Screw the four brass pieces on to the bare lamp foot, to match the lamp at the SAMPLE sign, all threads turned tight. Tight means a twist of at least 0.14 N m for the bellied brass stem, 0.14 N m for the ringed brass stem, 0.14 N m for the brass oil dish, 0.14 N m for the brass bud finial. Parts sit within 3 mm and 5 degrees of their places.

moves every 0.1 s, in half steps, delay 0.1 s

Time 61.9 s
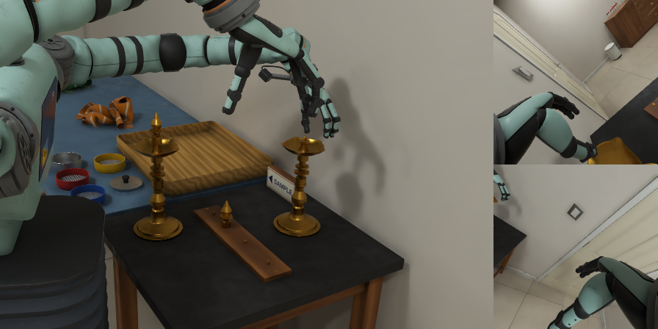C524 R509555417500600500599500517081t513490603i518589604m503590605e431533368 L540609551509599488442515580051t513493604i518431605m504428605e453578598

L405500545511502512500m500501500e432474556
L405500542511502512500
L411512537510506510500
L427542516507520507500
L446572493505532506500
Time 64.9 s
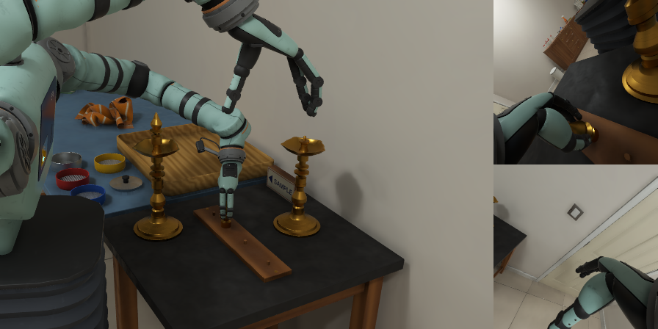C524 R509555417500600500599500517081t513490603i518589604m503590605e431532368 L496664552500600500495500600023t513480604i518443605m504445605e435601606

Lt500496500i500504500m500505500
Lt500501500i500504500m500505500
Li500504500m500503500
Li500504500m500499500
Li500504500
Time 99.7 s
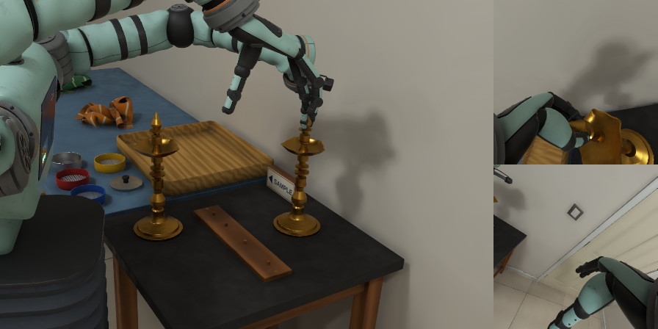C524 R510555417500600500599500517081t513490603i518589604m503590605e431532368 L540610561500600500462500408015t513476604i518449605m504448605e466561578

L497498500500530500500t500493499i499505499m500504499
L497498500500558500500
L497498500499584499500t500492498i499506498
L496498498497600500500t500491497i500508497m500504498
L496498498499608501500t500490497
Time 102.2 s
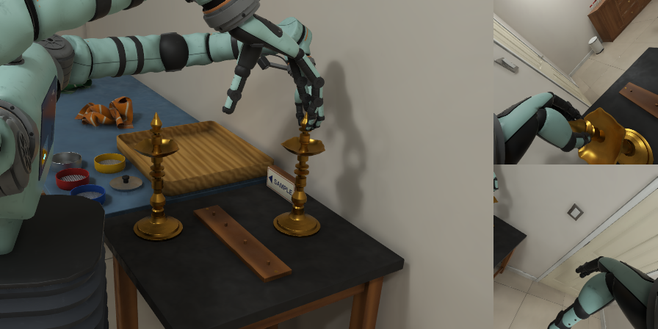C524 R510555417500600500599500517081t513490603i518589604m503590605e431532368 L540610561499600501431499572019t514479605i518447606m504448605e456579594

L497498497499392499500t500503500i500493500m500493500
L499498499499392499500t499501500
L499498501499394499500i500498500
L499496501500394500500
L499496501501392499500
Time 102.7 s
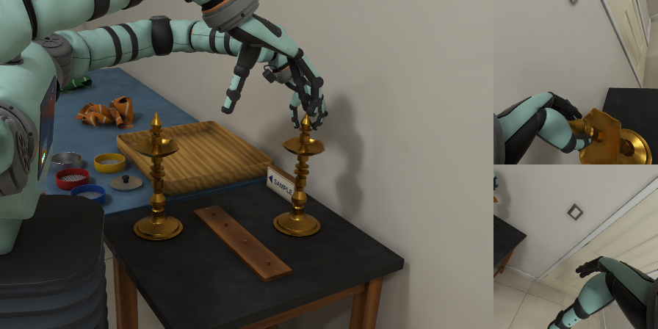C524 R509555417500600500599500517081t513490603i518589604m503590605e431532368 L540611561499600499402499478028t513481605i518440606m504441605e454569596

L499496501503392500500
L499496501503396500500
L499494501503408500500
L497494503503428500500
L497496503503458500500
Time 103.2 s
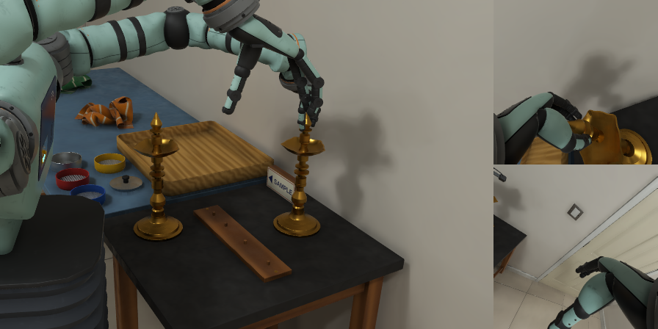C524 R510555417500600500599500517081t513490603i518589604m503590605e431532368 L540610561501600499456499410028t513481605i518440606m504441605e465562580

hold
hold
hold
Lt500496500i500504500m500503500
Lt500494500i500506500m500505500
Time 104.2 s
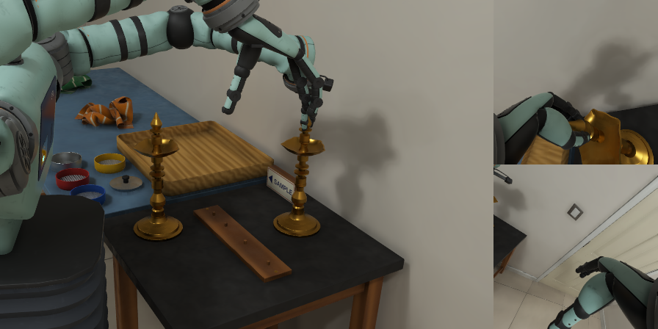C524 R510555417500600500599500517081t513490603i518589604m503590605e431532368 L540610561500600500461500408016t513478605i518449606m504448606e466562578

Lt501490498i499504498m500500499
Lt501486496i499506497m500501499
Lt501486496i500508497m500503499
L496496501500504500500t500488497
L496496501500530500500i499508497
L496496501499560501500t500489497
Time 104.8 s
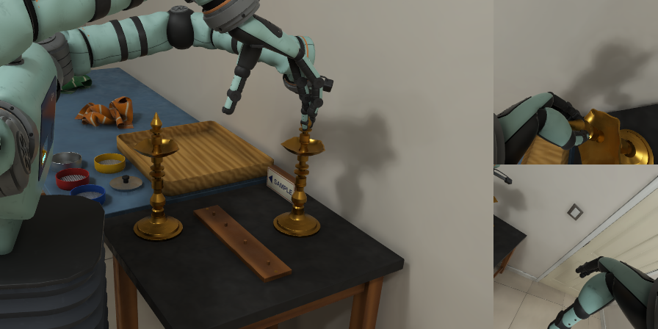C524 R510555417500600500599500517081t513490603i518589604m503590605e431532368 L540611561500600500457500410013t513474604i519450606m503448605e465563580

L496498501499584501500
L496498501497600500500e455526566
L496498501499608499500
L496498501499608499500
L496498501499608501500
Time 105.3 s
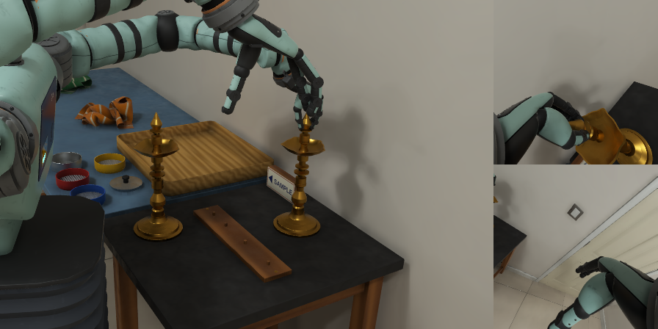C524 R509555417500600500599500517081t513490603i518589604m503590605e431533368 L540611560500600500403500475013t513474604i517449606m503448605e453570596

L497496500499610501500
L497496500499608499500
L496496501499608499500
L496496501497608500500
L497496500497606500500
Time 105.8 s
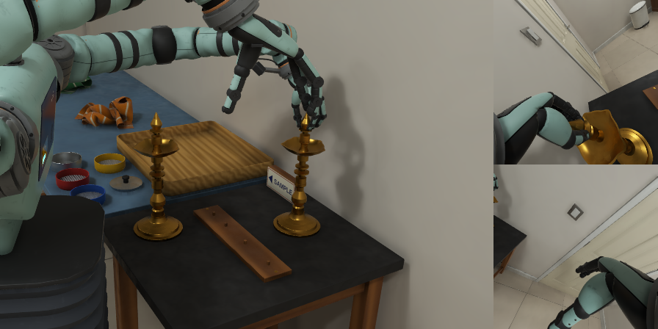C524 R509555417500600500599500517081t513490603i518589604m503590605e431532368 L540611561500600501429499570013t514474604i517449606m503448605e456579594

L499496499497594500500
L499496499500574500500
L496496498500542500500t497489497
L496496498501514501500
hold
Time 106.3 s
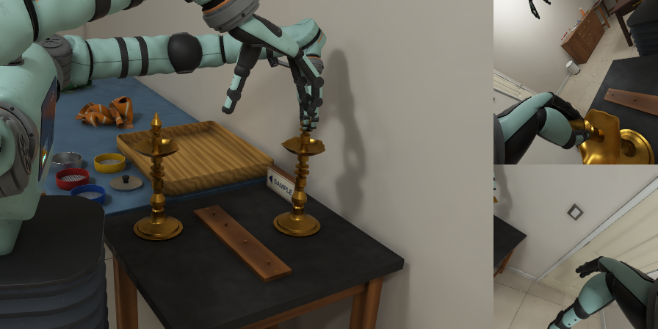C524 R510555417500600500599500517081t513490603i518589604m503590605e431532368 L540611561500600499486501599013t514475605i517449605m503448605e468576577

hold
L496496498500498500500t498492497i500506498m500502499
L497496497500492500500t499497500i500502500m500501500
L499496499500468500500t500501500i500499500m500499500
L497496500500440500500t500501500i500498500m500498500
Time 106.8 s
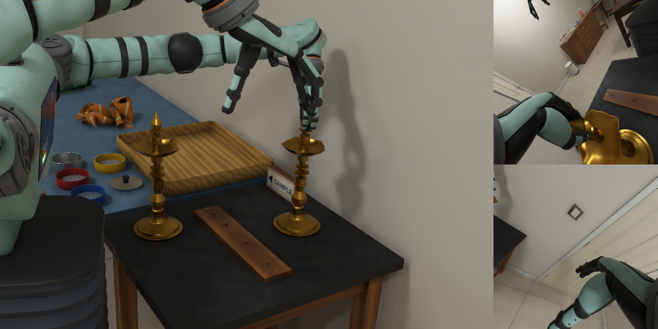C524 R510555417500600500599500517081t513490603i518589604m503590605e431532368 L540611561500600500480500598015t513476605i518449606m503448605e465578582

L497496500500416500500t500501500i500498500m500497500
L497496500500400500500t500501500i500498500m500497500
L497496500499394499500t500505499i500493499m500494500e452474554
L499496499499394499500t500504499m500496500
L499498499499394499500t500502500i500495500
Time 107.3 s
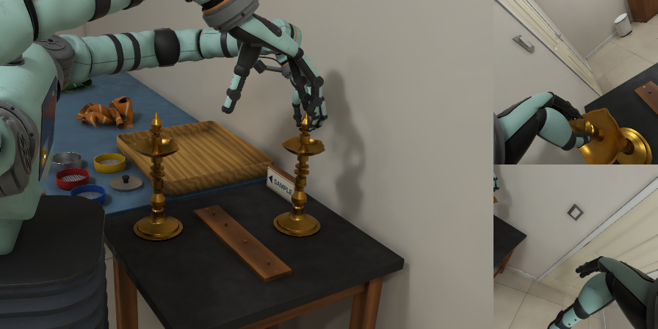C524 R509555417500600500599500517081t513490603i518589604m503590605e431533368 L540611561499600501412499547024t513480605i518444605m503443605e452574598

L499498499499394499500m500499500
L500496500501392499500
L500496503501392499500
L499496501501392499500i500501500
L499496501503396500500
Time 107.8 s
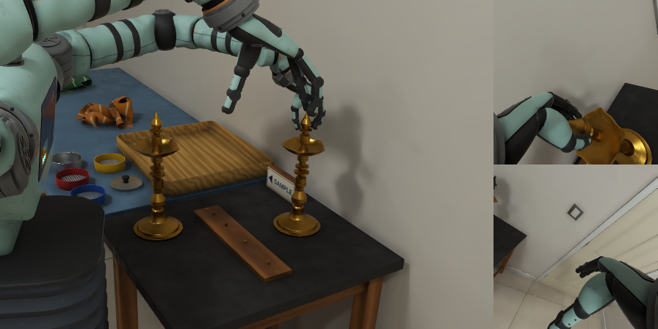C524 R510555417500600500599500517081t513490603i518589604m503590605e431533368 L540611561500600499414499449028t513481605i518440605m503441605e459565590

L499494501503408500500
L499494501503426500500
L496494501501458501500
hold
hold
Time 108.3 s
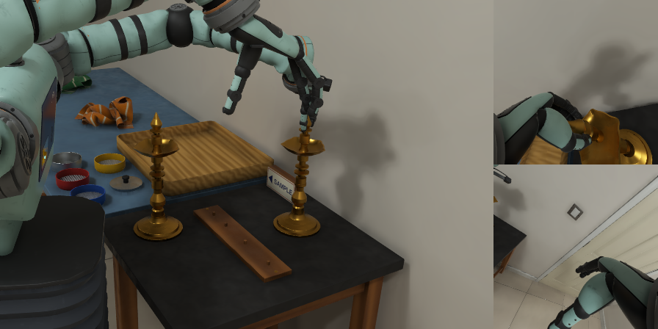C524 R510555417500600500599500517081t513490603i518589604m503590605e431533368 L540610561500600499462499408027t513481605i518441605m503441605e466561578

hold
L499498501
hold
Lt500494500i500505500m500504501
hold
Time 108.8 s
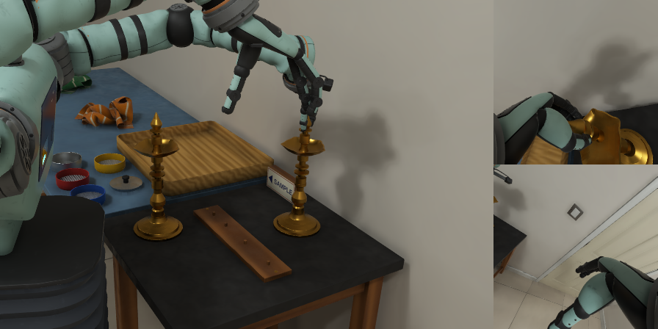C524 R510555417500600500599500517081t513490603i518589604m503590605e431533368 L540611561500600500461500408027t513481605i518441605m503441605e466561578

Lt500494500i500506500m500505500
Lt500494500i500506500m500506500
Lt500499500i500506500m500506500
Li500501500m500506500
Li500500499m500507499
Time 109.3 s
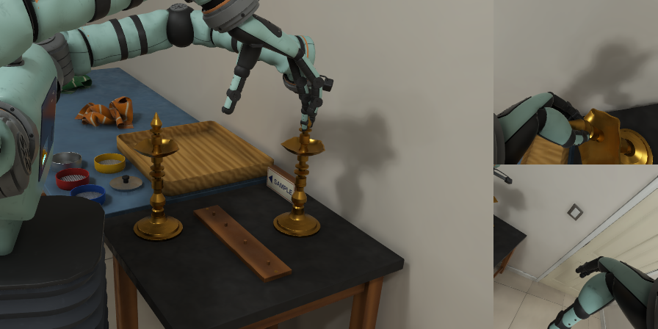C524 R510555417500600500599500517081t513490603i518589604m503590605e431533368 L540610561500600500461500408016t513477605i518448606m503448606e466561578

Lt500496499i500501499m500503499
L497498500500500500500t500491498i500506499m500503498
Lt500488497i499508498m500504498
L497498500500516500500
L497498500500544500500t500491498i499505499
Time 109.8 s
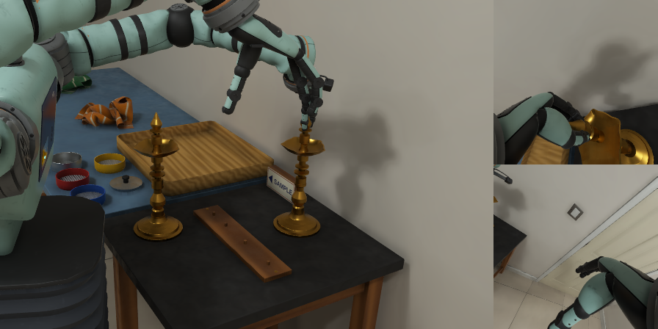C524 R510555417500600500599500517081t513490603i518589604m503590605e431533368 L540610561500600500457500410014t513476605i518450606m503449606e466561579

L497498500499572501500t500492498m501503499
L497500500497594500500
L497500500497606500500i500506498e453530566
L497500500499608499500t500491498m501504499
L497500500499608499500t500490498i500506498
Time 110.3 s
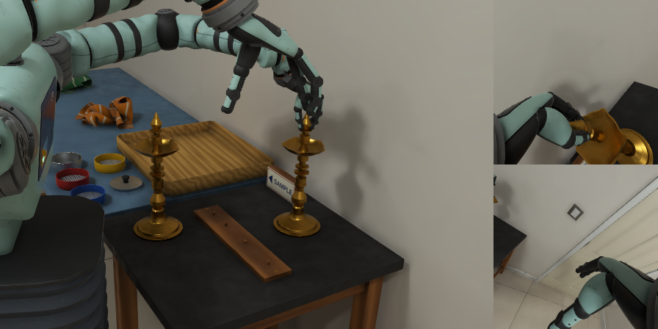C524 R509555417500600500599500517081t513490603i518589604m503590605e431532368 L540611561499600500403500475014t513476605i518450606m503449606e455568595

L497500500497608500500
L497500500499608501500t500490497
L497498500499608501500
L499498501497608500500
L497498500497608500500
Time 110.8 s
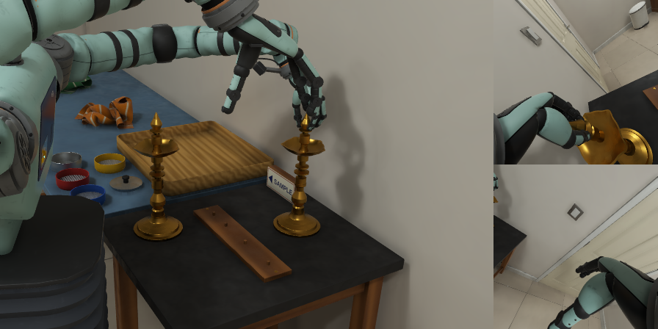C524 R509555417500600500599500517081t513490603i518589604m503590605e431532368 L540611561500600501429499570013t516476605i518450606m504450605e455577595

L497498500497600500500t496490497m500502499
L497498500500586500500
L496498498500560500500t493491498i499507498
L494498497500528500500
hold
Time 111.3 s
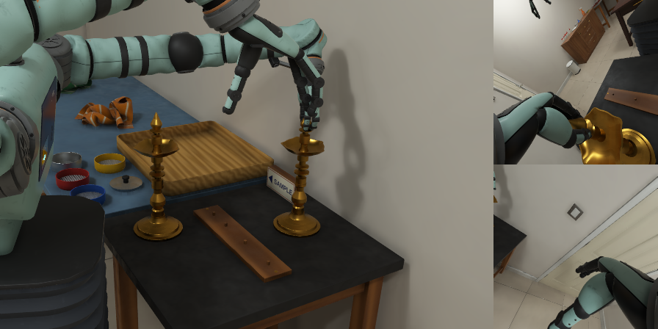C524 R510555417500600500599500517081t513490603i518589604m503590605e431532368 L540611561501600499486501599013t515476605i518449606m503452604e468576577

Lt495490497m500499501
L494496500501500501500
hold
hold
hold
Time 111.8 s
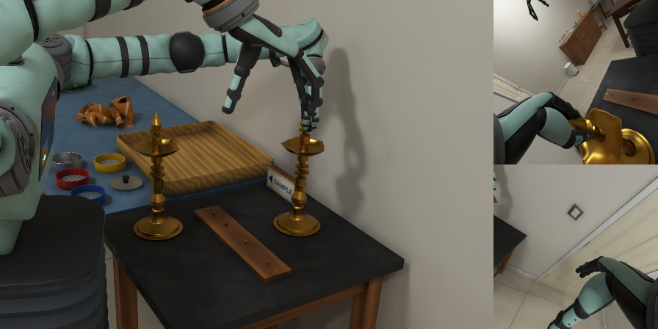C524 R510555417500600500599500517081t513490603i518589604m503590605e431532368 L540611561500600500486500599013t513476605i517449606m503452605e468576576

hold
L493496498
hold
L493496498
hold
hold
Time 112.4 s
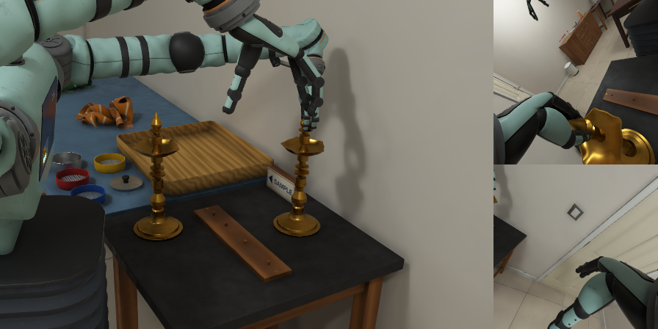C524 R510555417500600500599500517081t513490603i518589604m503590605e431533368 L540611561500600500486500599013t513476605i517449606m503452605e468576577

L493494498t498493498i500506498
Lt499498499i500502499
L493490498t500501500i500499500
L493482498t500501500i500498500m500498500
L493470498t500501500i500498500m500498499
L494458500501500499500t500501500i500498500m500499499
L496444498511506498500t500503499i500494499m500495499
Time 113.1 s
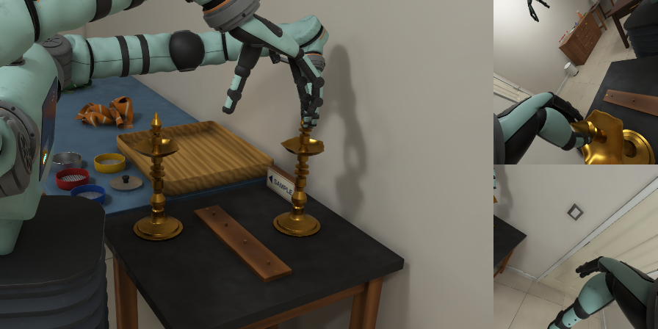C524 R510555417500600500599500517081t513490603i518589604m503590605e431533368 L540607561500600500486500599019t513479605i518446606m503448605e468573576

L497442497524514497500t500508499i500490499m500489500
L499456493538526494500t500512499i500487499m500485500
L500474492550534492500t500512500i500487500m500485501
L500484494555536492500t500507500m500490500
L499486496555538495500
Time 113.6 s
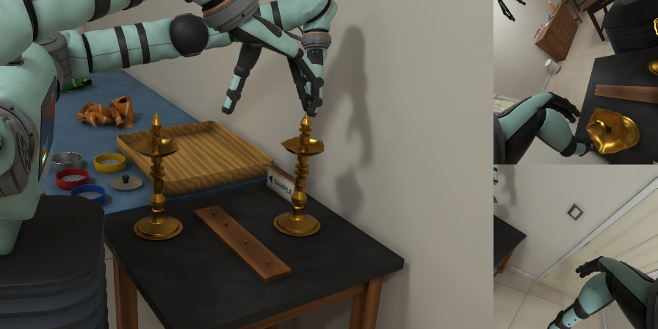C524 R510555417500600500599500517081t513490603i518589604m503590605e431532368 L541596560509595531507468595048t513492605i518430605m503431605e471563566

L499484496554540496500
L499486496555540498500
L499486496554540499500
L497488497554540502500
L499490499554540505500
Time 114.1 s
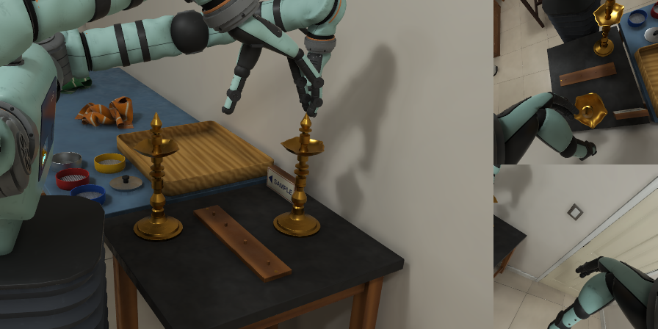C524 R510555417500600500599500517081t513490603i518589604m503590605e431532368 L543592560531567567536426557052t513493604i518428606m503428605e473562561

L500492500552540506500
L499494501551540507500
L499496501552538509500
L500498503552538512500e500510503
L500498503552538512500e498500507
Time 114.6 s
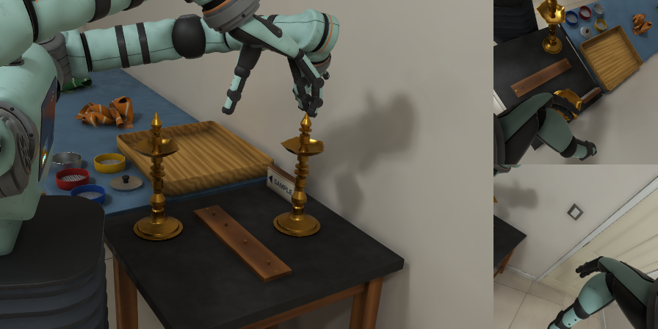C524 R510555417500600500599500517081t513490603i518589604m503590605e431533368 L544589560556533576553415497052t513493604i518428606m503428605e473564562

L498502504552538514500
L500504506550538516500
L501508507550538516500
L500510506553536516500
L500512506553534516500
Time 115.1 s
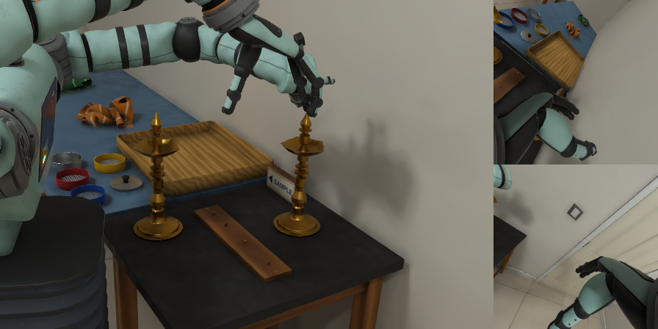C524 R509555417500600500599500517081t513490603i518589604m503590605e431533368 L546590561580508560552440439052t513493604i518428606m503428605e472568568

L501514507553534519500e491518525
L503516506553536519500e489510527
L503516506550534519500
L500514506542528516500
L500510506532520511500
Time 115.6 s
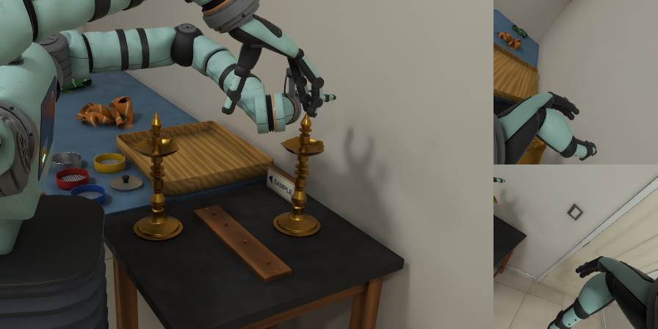C524 R509555417500600500599500517081t513490603i518589604m503590605e431532368 L548595561595500533532488406052t513493604i518428606m503428605e469571575

L498504504517510506500
hold
hold
L497496500500500500500
hold
Lt504498501i500497500m500499500
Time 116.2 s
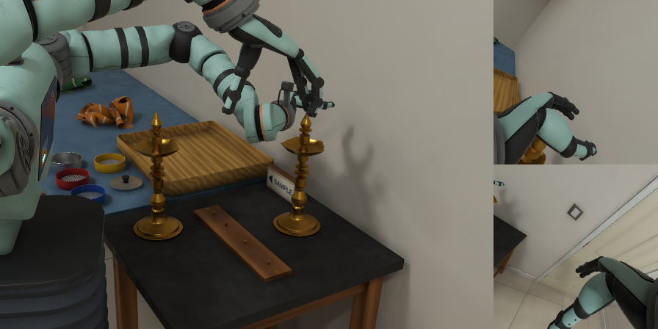C524 R510555417500600500599500517081t513490603i518589604m503590605e431532368 L548596561597501526526500403052t513493604i518428606m503428605e468570576

Lt524486499i501484497m500492501
Lt542465489i502474492m500476501
Lt541447474i504461481m500458492
Lt517439463i503470482m501458484
Lt493451467i502483487m501470482
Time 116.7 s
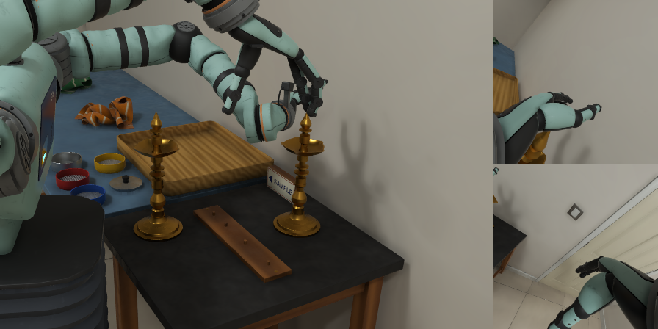C524 R510555417500600500599500517081t513490603i518589604m503590605e431532368 L548596561597501526526500403036t563433575i521386588m503382596e468570576

Lt486471480i501494494
Lt495491492i501500500
Lt497498500i499514508m500507505
Lt500502502i498533510m500528513
Lt501503504i498541503m500546508
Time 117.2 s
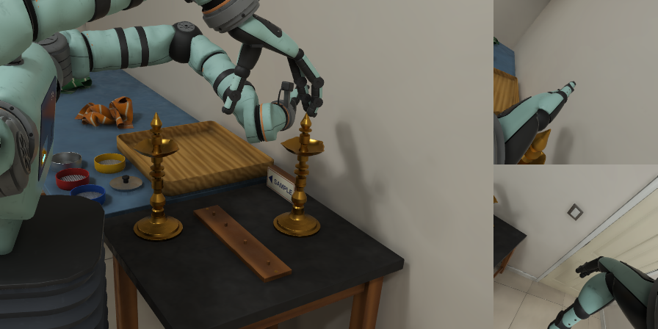C524 R510555417500600500599500517081t513490603i518589604m503590605e431532368 L548596561597501526526500403011t551416564i521399594m504385596e468570576

Li499532495m500542499
Lt502503502i499516495m500525495
Lt501502501i500507496
Lm500505497
hold
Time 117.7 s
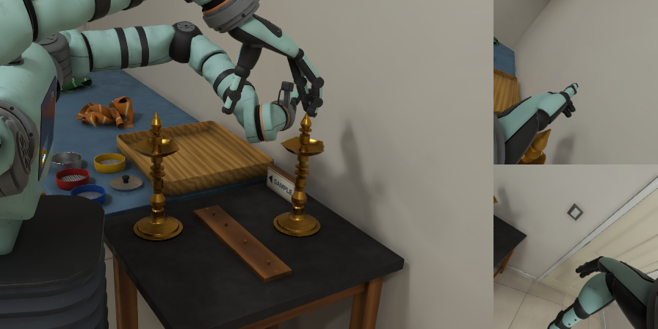C524 R510555417500600500599500517081t513490603i518589604m503590605e431532368 L548596561597501526526500403000t554419567i520432588m504428595e468570576

L497504503
L499514501
L500526503500500497500
L500538503
L503538503
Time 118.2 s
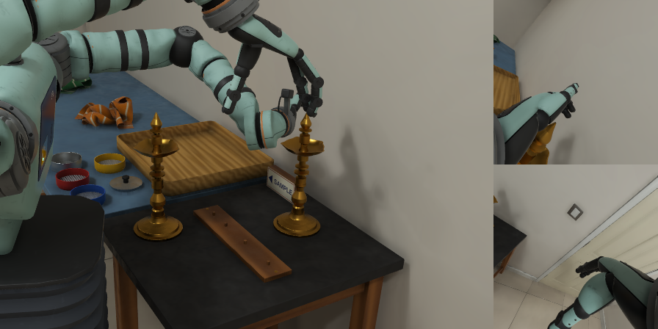C524 R510555417500600500599500517081t513490603i518589604m503590605e431532368 L549603561597499526526500403000t554420567i520433588m504430593e469574575

L506532503
L507524504
L507514504
L504506504
hold
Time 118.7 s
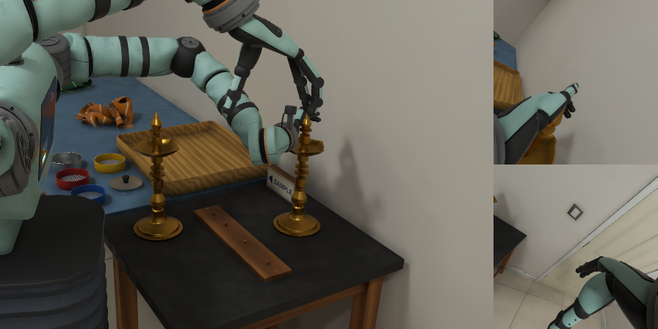C524 R510555417500600500599500517081t513490603i518589604m503590605e431532368 L552609562597499526526500403000t554420567i520433588m504430593e470578573

hold
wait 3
L500496503
hold
hold
hold
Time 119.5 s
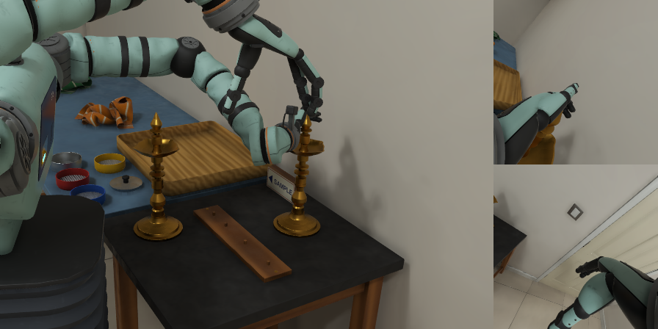C524 R510555417500600500599500517081t513490603i518589604m503590605e431532368 L552609562597500526526500403000t554420567i520433588m504430593e470578572

Li499511494m500512494
hold
Li499510494m500511493
Li500509492m500509492
Li500508492m500508491
Li500506492m500507491
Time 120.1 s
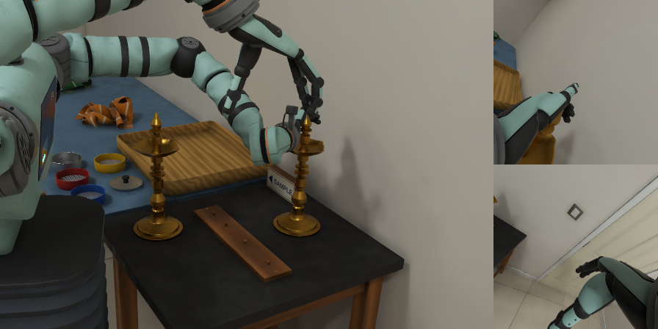C524 R510555417500600500599500517081t513490603i518589604m503590605e431532368 L552609562597500526526500403000t554420567i519448578m504446583e470578572

Li500505491m500506491
Li500505491m500506490
Li500505491m500506490
Li500505491m500506490
Li500503494
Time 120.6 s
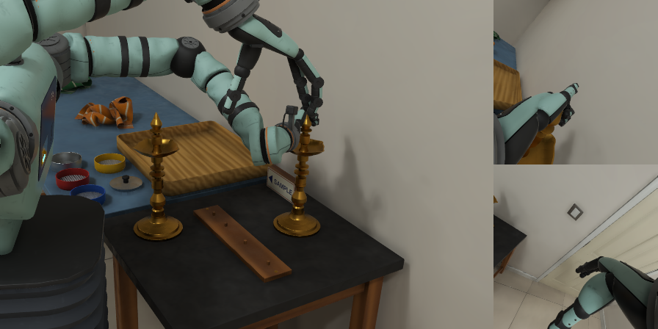C524 R510555417500600500599500517081t513490603i518589604m503590605e431532368 L552609562597500526526500403000t554420567i519456564m504456567e470578572

Li500500499m500500499
Lt499499500i500500499m500500498
Li500500498
Lt498499499m500501496
L494498500i500500497m500501496
L494500500t501500500i500500497m500501496
L496502501i500500496m500501495
